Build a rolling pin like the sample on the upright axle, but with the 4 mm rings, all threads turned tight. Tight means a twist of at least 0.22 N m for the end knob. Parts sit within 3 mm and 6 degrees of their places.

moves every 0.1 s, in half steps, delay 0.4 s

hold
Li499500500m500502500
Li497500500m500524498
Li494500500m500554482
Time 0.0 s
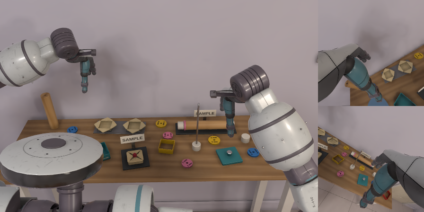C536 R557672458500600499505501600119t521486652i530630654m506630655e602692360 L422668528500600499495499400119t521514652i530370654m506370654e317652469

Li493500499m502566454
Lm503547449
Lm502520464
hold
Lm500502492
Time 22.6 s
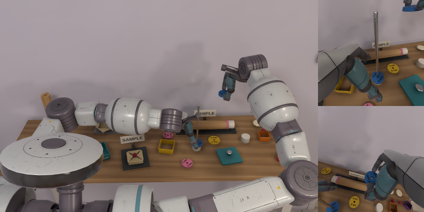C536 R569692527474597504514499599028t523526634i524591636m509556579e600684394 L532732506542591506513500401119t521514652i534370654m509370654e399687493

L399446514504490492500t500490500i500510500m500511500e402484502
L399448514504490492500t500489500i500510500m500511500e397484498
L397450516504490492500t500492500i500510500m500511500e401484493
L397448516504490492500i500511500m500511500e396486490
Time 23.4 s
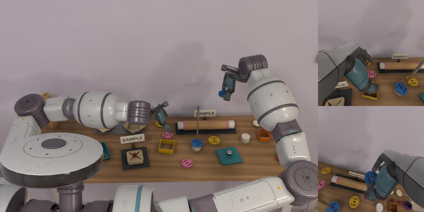C536 R569693527474597504514499599028t523526634i524591636m509556579e600684394 L501715511550585516524504403075t522487653i533392654m509393654e367682494

L390472516503490490500t499500500i500501500m500501500e390506464
L387480515503490490500t500494500i500503500m500503500e390514459
L387484515506490491500t500502500i500499500m500499500e389516453
L387490518506490491500e391518446
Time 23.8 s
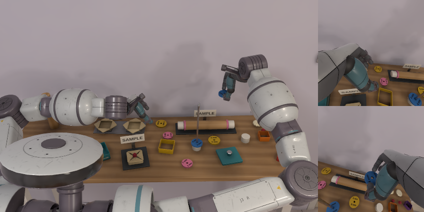C536 R569693527474597504514499599028t523526634i524591636m509556579e600684394 L480706514554581522531505405064t522484653i533399654m509400654e346680490

L387494518504490492500e392522440
L387500518504490492500e394522434
L387502515504490492500e398526428
L387502515505490489500e398522418
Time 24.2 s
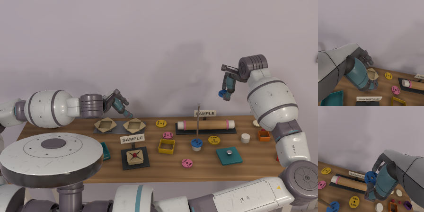C536 R569693527474597504514499599028t523526634i524591636m509556579e600684394 L457701518558577528538506408058t522480653i533402654m509402654e324683482

L386502517505490489500
L386502517504490492500
L386502517504490492500e416520405
L389502517504490492500e421514402
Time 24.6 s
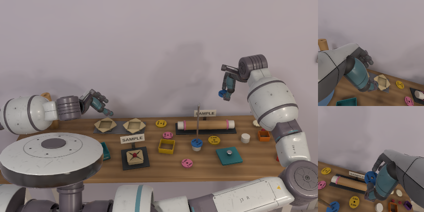C536 R569692527474597504514499599028t523526634i524591636m509556579e600684394 L435700521560572535544506411061t522482653i533401654m509401654e303687469

L389502517506490491500e424516397
L386502517506490491500e432514394
L386502517505490489500e438508392
L386500517505490489500
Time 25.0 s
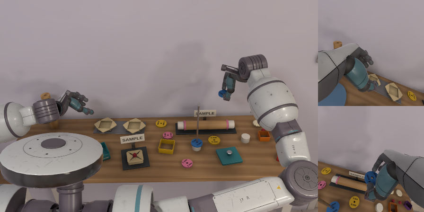C536 R569692527474597504514499599028t523526634i524591636m509556579e600684394 L412700525562567541551506414061t522482653i533401654m509401654e284692451

L389502517504490492500
L389502517504490492500
L387504518506490491500
L386508517505490489500
